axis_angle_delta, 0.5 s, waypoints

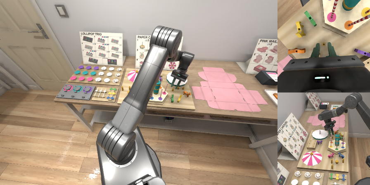R 327 -510 65, -16 29 -94, 86 50 1, 27. Camera -98 -32 685, 59 -24 -77, -38 -92 0

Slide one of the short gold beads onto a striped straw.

position: 0.0 0.0 -2.5; rotation: 0.84 0.48 0.23 0.1
